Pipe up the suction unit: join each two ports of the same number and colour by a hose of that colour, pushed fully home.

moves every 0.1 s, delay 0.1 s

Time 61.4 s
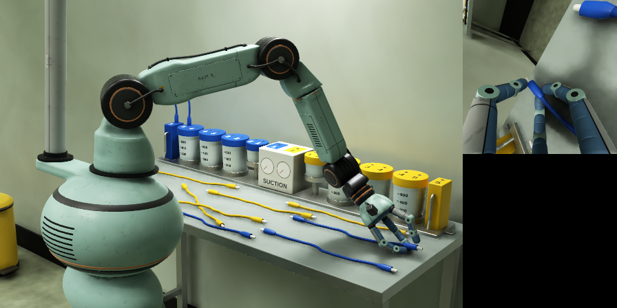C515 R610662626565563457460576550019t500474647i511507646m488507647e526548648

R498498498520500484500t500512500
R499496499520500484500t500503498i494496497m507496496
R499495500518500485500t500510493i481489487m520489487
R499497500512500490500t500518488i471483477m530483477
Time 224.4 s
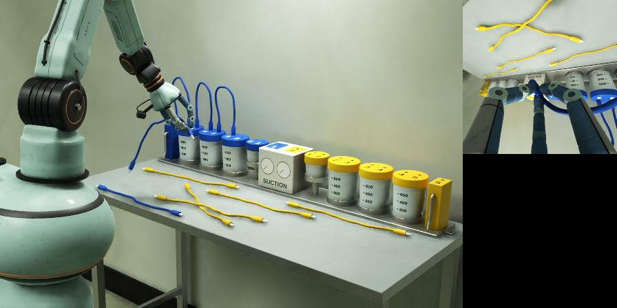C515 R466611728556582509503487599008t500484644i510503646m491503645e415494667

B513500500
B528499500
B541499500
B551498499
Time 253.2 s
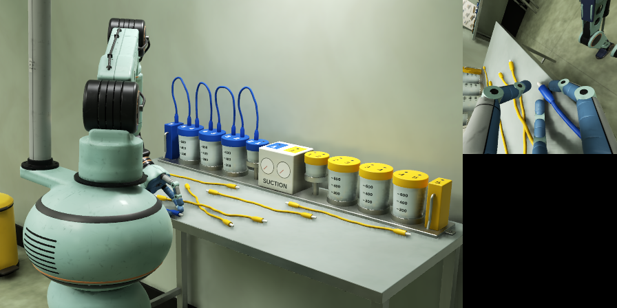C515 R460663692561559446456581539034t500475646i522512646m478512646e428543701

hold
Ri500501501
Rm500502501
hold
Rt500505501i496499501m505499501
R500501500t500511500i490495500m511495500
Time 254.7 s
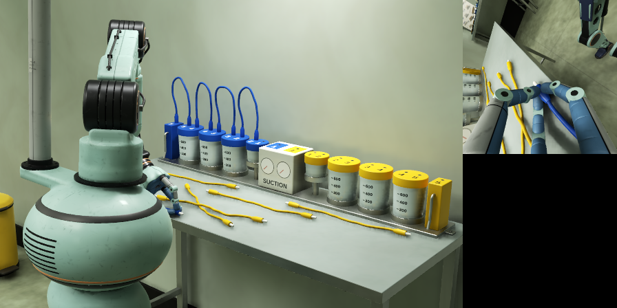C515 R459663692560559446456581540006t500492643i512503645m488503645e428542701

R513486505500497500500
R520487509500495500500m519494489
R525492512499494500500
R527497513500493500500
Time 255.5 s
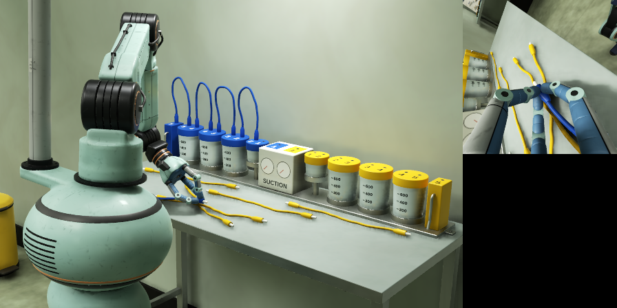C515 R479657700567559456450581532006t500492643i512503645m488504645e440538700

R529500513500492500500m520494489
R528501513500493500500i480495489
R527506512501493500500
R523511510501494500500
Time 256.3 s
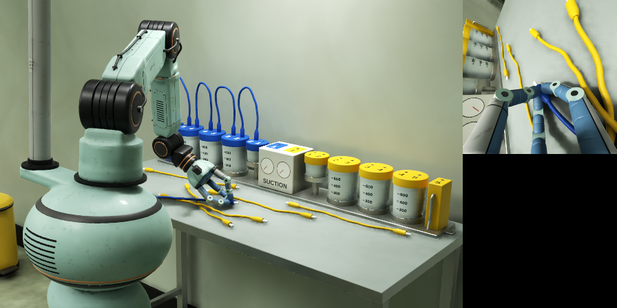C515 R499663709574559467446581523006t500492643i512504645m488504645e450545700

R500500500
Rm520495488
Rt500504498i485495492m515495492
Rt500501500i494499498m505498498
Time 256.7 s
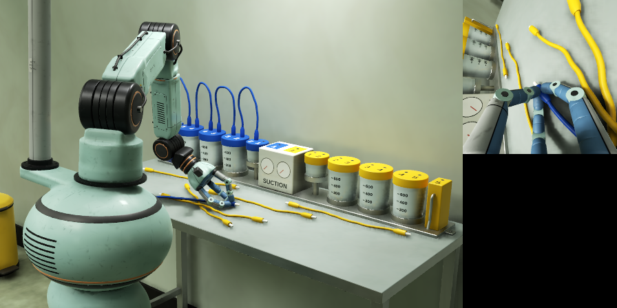C515 R499663709574559468446581523006t500492643i512504645m488504645e450545700

Rt500499500i501501500m499500500
Rt500497500i502502500m497502500
Rt500495500i504502500m496503500
Rt500481502i515511500m485511500
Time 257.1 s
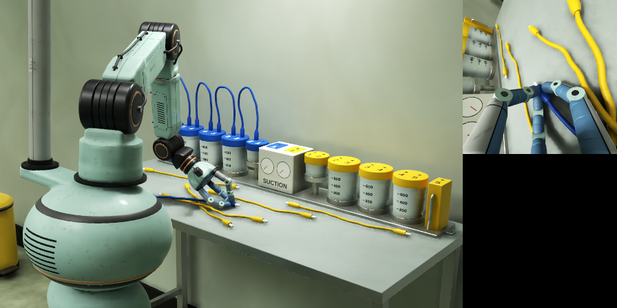C515 R499663709574559468446581523011t500490643i514505645m485505645e450544700

Rt500479503i515511501m485511501
Rt500483503i511509501m489509501
Ri506506501m493507501
Rt500496501i505506502m495507502
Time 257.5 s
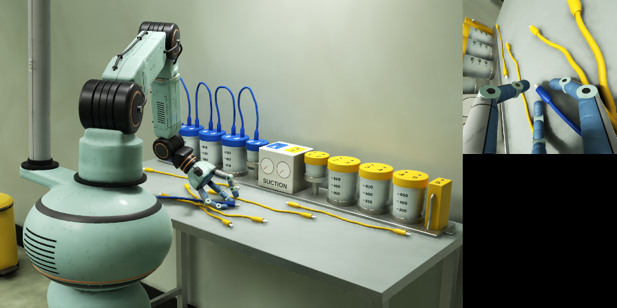C515 R499663709574559468446581523043t500469646i526512645m474512645e450544700

Ri505507501m495508502
Rm494508502
Ri505508501m494509502
Ri505508502m494510502
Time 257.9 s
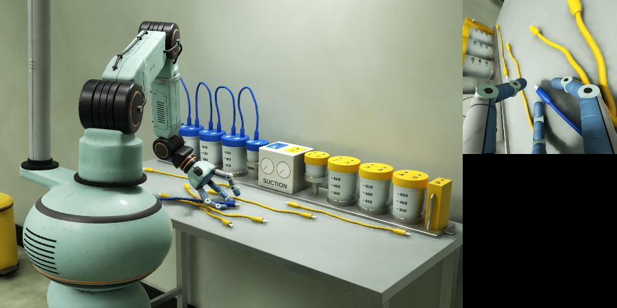C515 R499663709574559468446581524047t500467647i528514645m473513645e450544700

Ri505509502m494510502
R500500500501500503500m494511502
R500497500502500506500i505509502m493511502
R500493499504500509500i504509502
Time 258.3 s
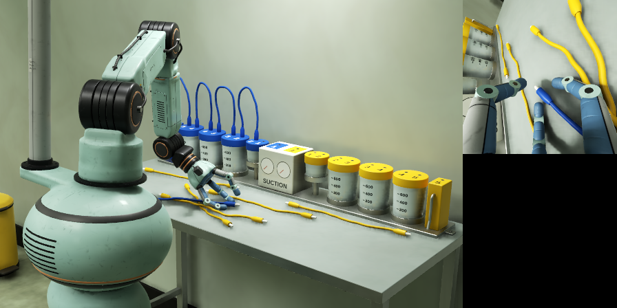C515 R499662709573561468444579524051t500467647i530516646m471516646e451541699

R501490499505500512500m496508502
R501488499506500515500i501503500
R501487499506500516500i497496499m503496499
R501488499507500517500i497494499m505493499
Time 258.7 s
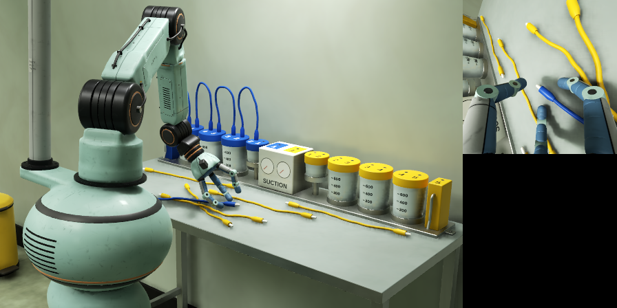C515 R499658709560576474430565530061t500467647i532523648m466525648e456528692

R501490500507501517500i497494499m504493499
R501491500507501517500
R500491499507500517500
R500491499507500516500
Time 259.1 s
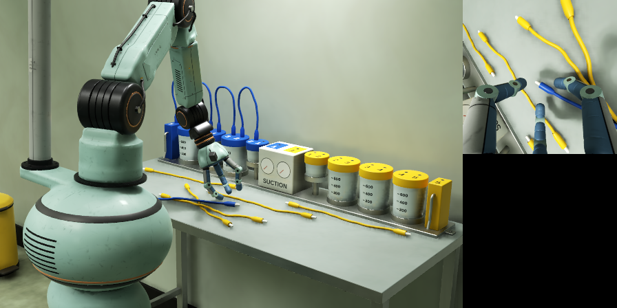C515 R498654709538591483417542536052t500467647i530517647m470518647e463518682

R501492500506500516500
R501492500506500516500
R501492500507500516500
R501494499506500513500
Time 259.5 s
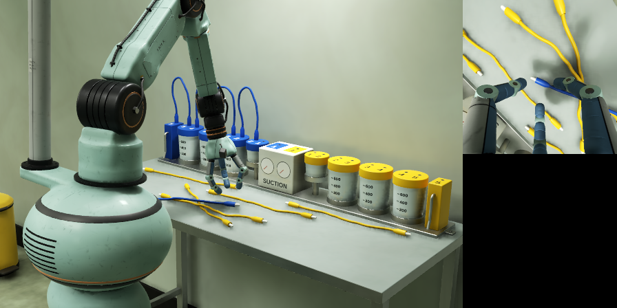C515 R498650709516599493410517540052t500467647i529517647m470517647e469513674

R501496499504500510500
hold
hold
R499500501500500501500
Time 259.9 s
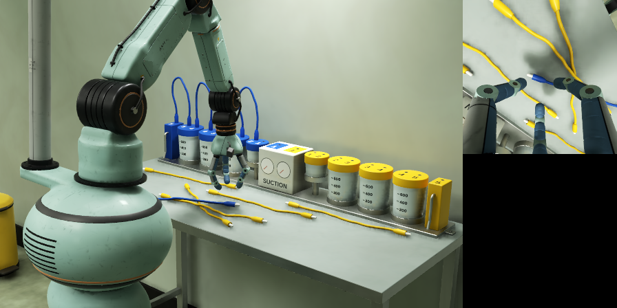C515 R498649709504600498408505540052t500467647i529517647m470517647e472512672

hold
hold
hold
Ri487493500m513492499
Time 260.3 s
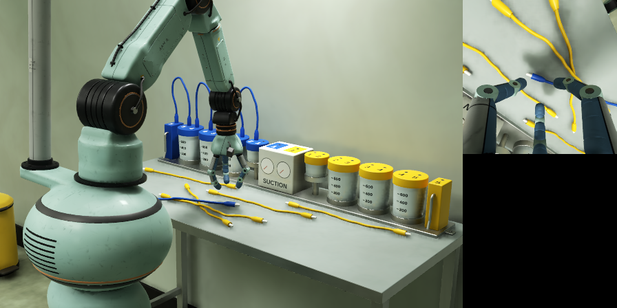C515 R498649710503600498408504540052t500467647i529517647m470517647e472512672

hold
hold
Rm505497500
hold
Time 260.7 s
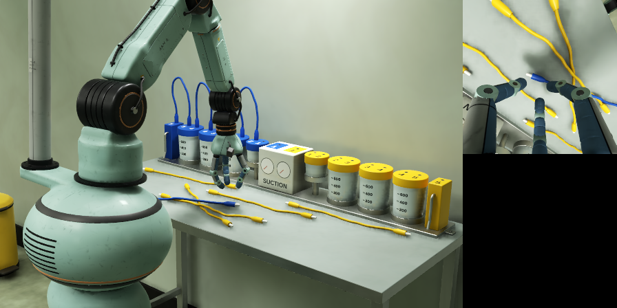C515 R498649710503600498408504540033t500467647i517510647m483510647e472512672

hold
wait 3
R501506500500497500500
R501513501500495500500
R501519503500493500500
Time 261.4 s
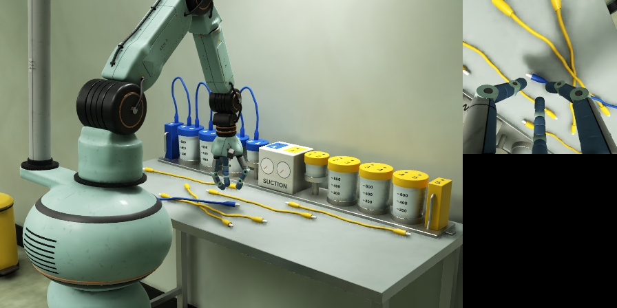C515 R498652710503600498407504536032t500467647i516510647m483509647e473514673

R500521503500492499500
R500522502500493499500
R500522502501495500500
R500518501
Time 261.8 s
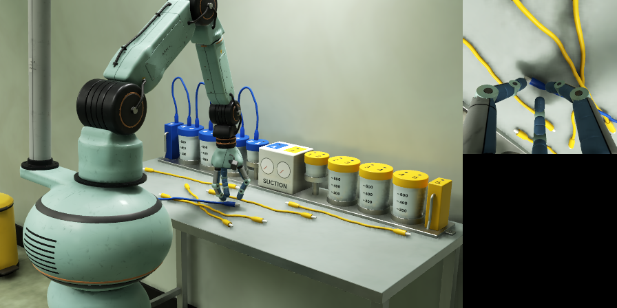C515 R498661711504600499404504527032t500467647i516510647m483509647e475521678

R500512500500499500500
R500506500
hold
R499503500
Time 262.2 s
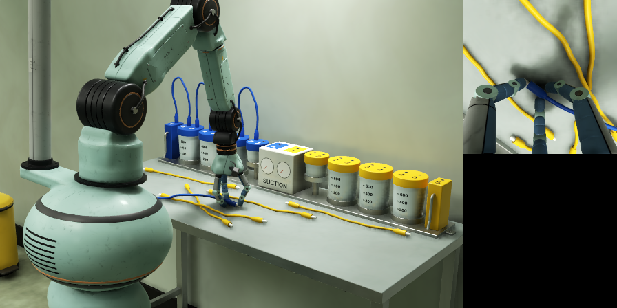C515 R498664711504600499404505526032t500466647i516510647m483509647e476523679

hold
hold
hold
hold
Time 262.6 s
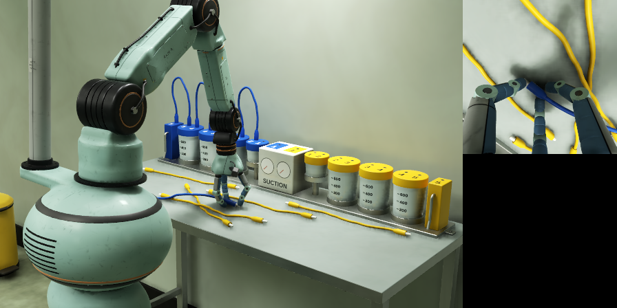C515 R498664711505600499404505526032t500466646i516510647m483509647e476523679

hold
Ri495497500m505497500
hold
Rm504498500
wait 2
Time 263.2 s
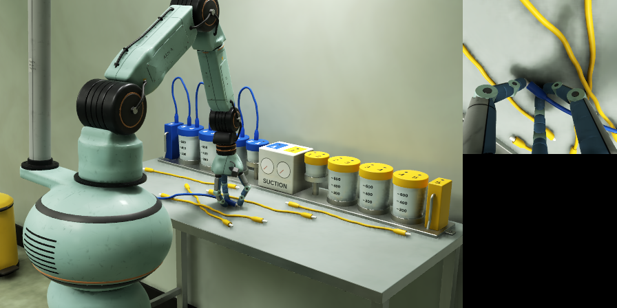C515 R498664711505600499404505526026t500466646i512507647m487507647e476523679

Ri498498499
hold
Ri497497499
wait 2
R499501499498500493500i497497498
R497500499496500485500
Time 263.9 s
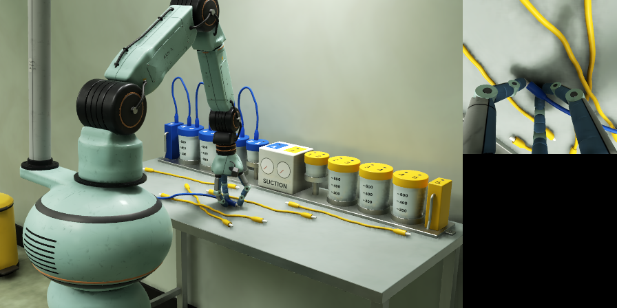C515 R499664711506600499404506526025t500466646i512507647m487507647e474523680

R495499501495500481500i500500499m501500499
R496499501494500479500i501502500m502500499
R497500501494500475500i501504501m503500499
R497500503493500471500i501504501m504500499
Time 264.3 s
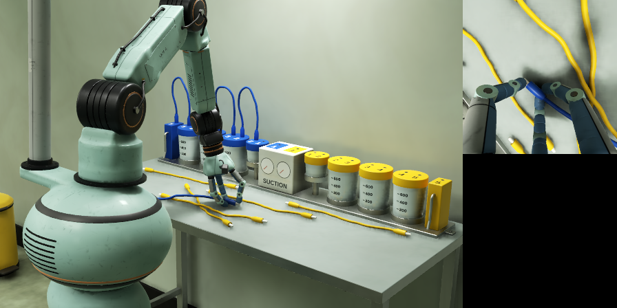C515 R498664711535593490410536524025t500466647i512507646m488507647e463526687

R496500503493500471500i500503501
R496501503494500472500i499501501m502500500
R497501501496499479500i498499500m499500500
Ri497497499
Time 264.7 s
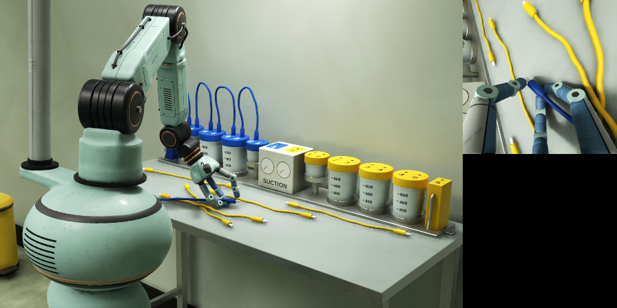C515 R497663712568571482432571519024t500466647i512509647m491507646e451537697

R500500500499500497500i498496499m498500501
Ri500498499
hold
Ri501501500
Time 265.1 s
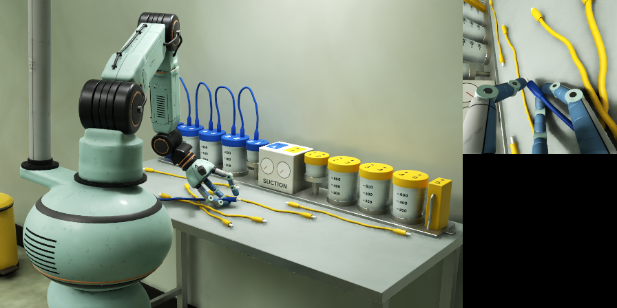C515 R497663712572567481436575517024t500466647i511506647m488507647e450538698

R500500500
hold
hold
hold
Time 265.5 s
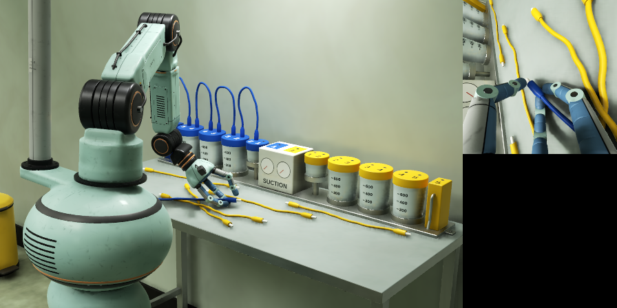C515 R497663712572567481436575517025t500466647i512507647m488507647e450538698

R500499499510498495500t500510500i501501500m499500499
R499498498519496491500t500512500
R498498497523496492500t500513500
R498498498525498494500
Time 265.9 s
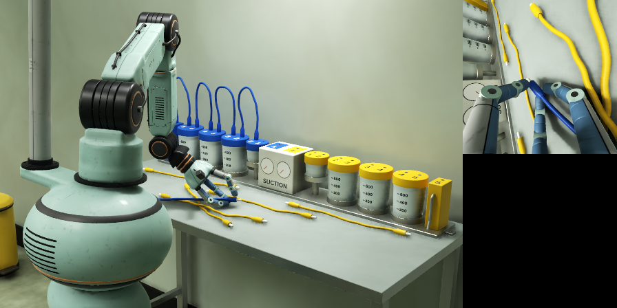C515 R497662712578562496441576529019t500476647i512507647m488507646e449538698

R499497498525500495500t500505497i491495495m509495495
R500496499523501496500t500505500i501500500m500500501
R500497500515500498500t500508497i490494495m509495496
Rt500517492i479489487m520489487
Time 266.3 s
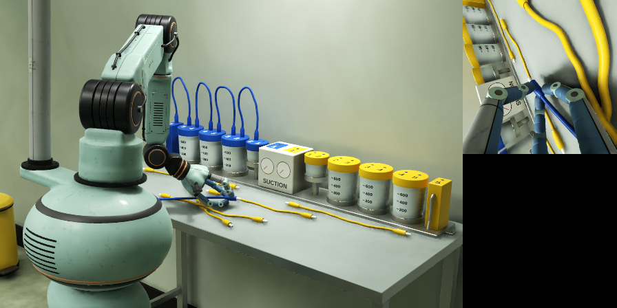C515 R497661712582554517446566553014t500482646i512506646m488507646e449540699

Rt500524486i470483477m529483477
Rt500519490i475486482m524486482
Rt500516492i478488485m521488485
R500499500t500513493i480490487m519489487
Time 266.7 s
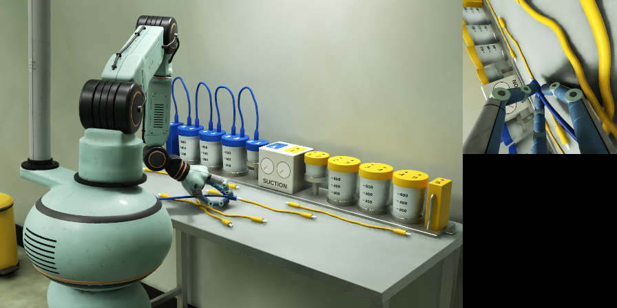C515 R497661712583553519446564554008t500486645i510505645m490505645e449540699

R500497500t500512494i482491489m517490489
R500496500t500511494i484492490m516491490
R500494499t500510495i485492491m514492491
R500491499t500509496i486493492m513493492
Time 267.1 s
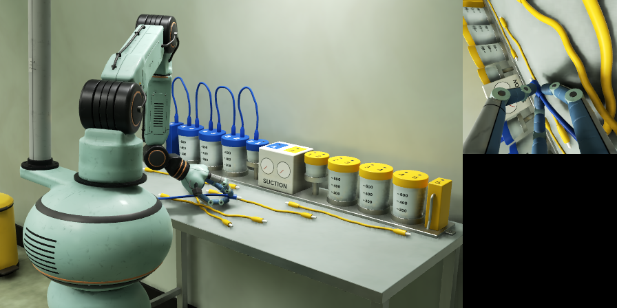C515 R497659712583553518446565554009t500485645i510505646m490505646e449538698

R500488500
R500488500t500508496i487494493m513493493
R500492500i488494493m512494493
Rt500507497i489495494m511494494
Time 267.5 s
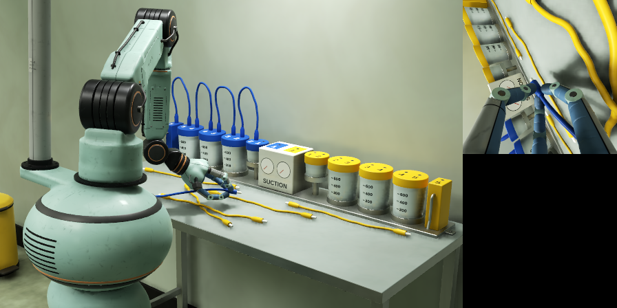C515 R497654712583553518446564554010t500485645i510505646m490506646e448534696

Rt500506497m510495494
Ri490495495m509495495
R500498501500501500500t500508496i488494493m512494493
R501490503500504499500t500516492i479489486m521488486
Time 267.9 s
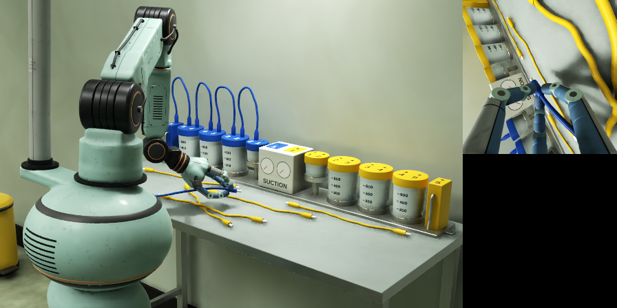C515 R497654712583553518447564555010t500485645i511505646m489506646e448534696

R501481504501508498500t500522487i471484477m528484477
R502477505505512499500m528484477
R502477507508514501500t500522487i471484477m528484477
R503480507510515503500
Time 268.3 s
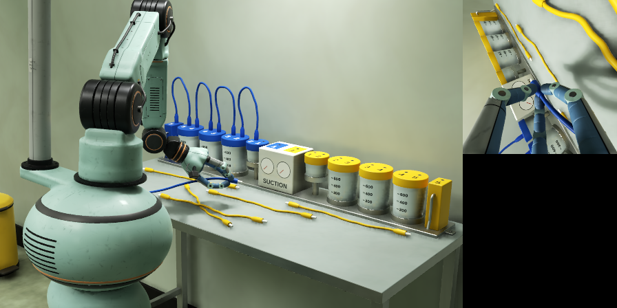C515 R498645714585552508457561566008t500486645i510504646m490505645e446527693

R504481506511515503500
R504482505511515503500
R503482506512515503500
R503482506512515503500
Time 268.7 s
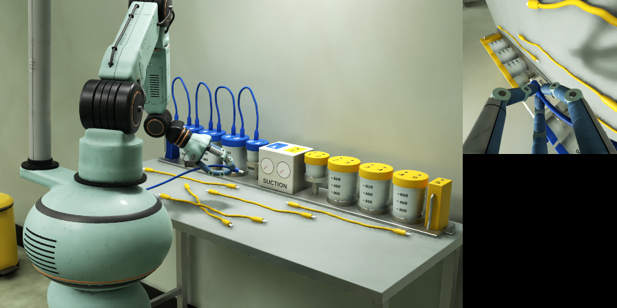C515 R499637716583556498471546584008t500486645i510505646m490505645e446520689

R504481507512515503500
R504482506511515503500
R504482505511514503500
R504480505512513505500
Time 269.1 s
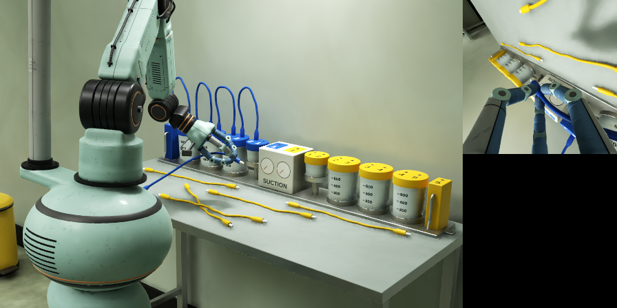C515 R500629718579560490490529595008t500486645i510505646m490505645e447514684

R504479504513511507500
R504476503514509509500
R504475502513506511500
R504474502514504512500
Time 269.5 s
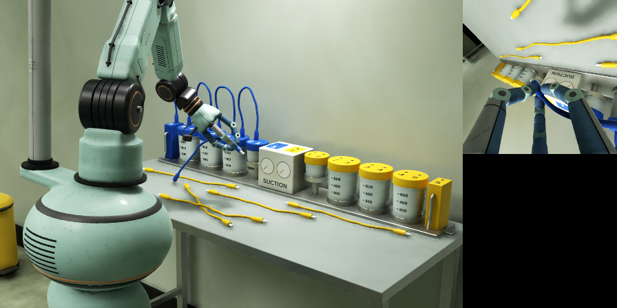C515 R502619720569572493501509600008t500486645i510505646m490505645e449504674

R504476501514503512500
R504481500511502510500
R503487500507501507500
R501493501
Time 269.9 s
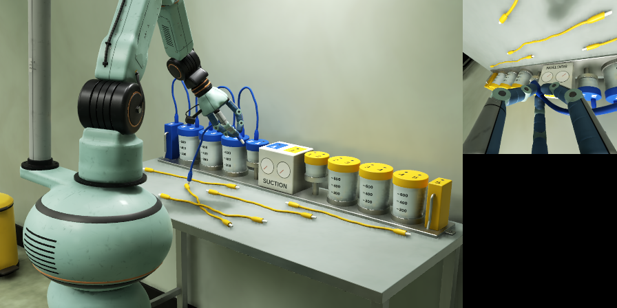C515 R503611720558581504504492600008t500486645i510504646m490505645e451495662

R500497501501500501500
hold
hold
hold
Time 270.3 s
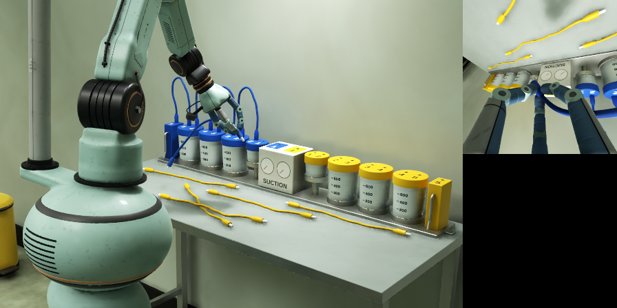C515 R503610720557582505504491600008t500486645i510504646m490505645e451495661

hold
hold
hold
B503501500
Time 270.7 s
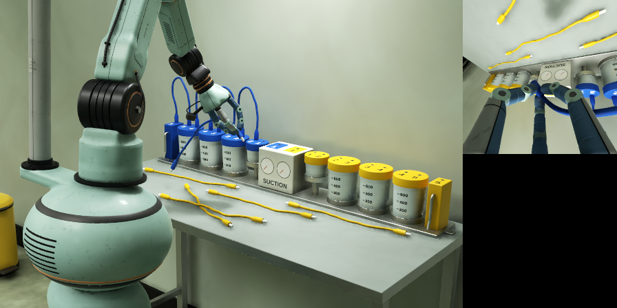C515 R503610720558582505504492600008t500486645i510504646m490505645e451495661

B513506500
B526512500
B535516499
B535517499
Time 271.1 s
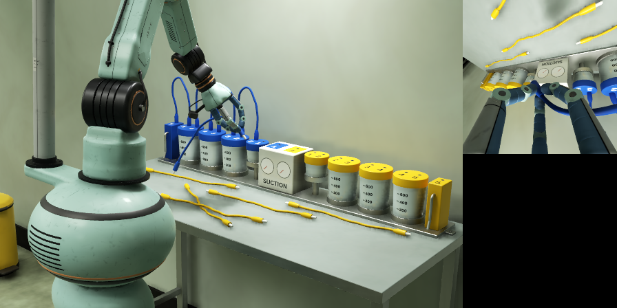C515 R506610730558582505504491600008t500486645i510504646m490505645e454495671

B525512500
hold
hold
hold
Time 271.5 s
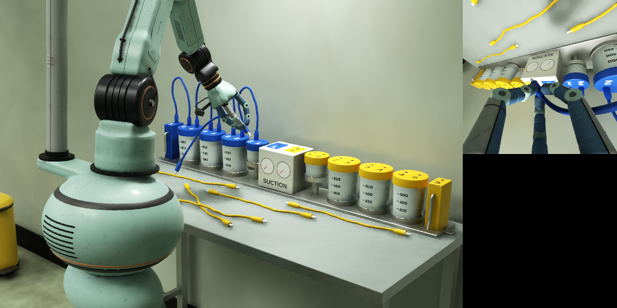C515 R508611737557582504504492600008t500486645i510504646m490505645e456495679

hold
hold
hold
hold
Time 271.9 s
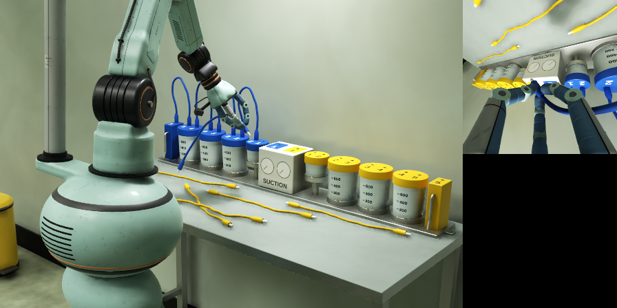C515 R508611737558582505504492600008t500486645i510504646m490505645e456495678

hold
hold
hold
hold
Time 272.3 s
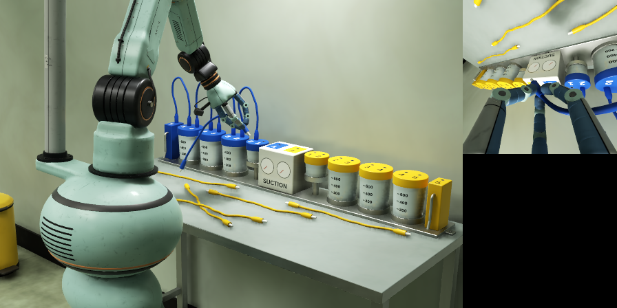C515 R508610737558582505504492600008t500486645i510504646m490505645e456495678

R505500502502496503500
R510500504503493506500
R514501505504490509500
R515501507505488511500
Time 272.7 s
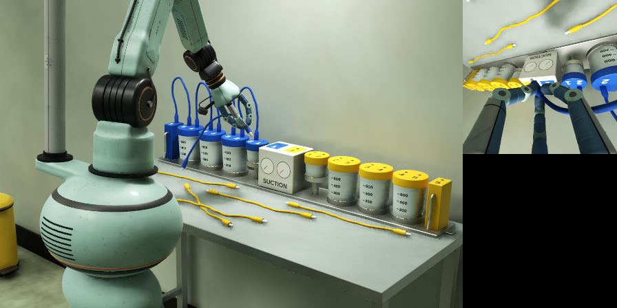C515 R512611739550586513495488599008t500486645i510504646m490505645e459494675

R516501507505487512500
R517501507505487511500
R517501507506488510500
R517501507505488510500
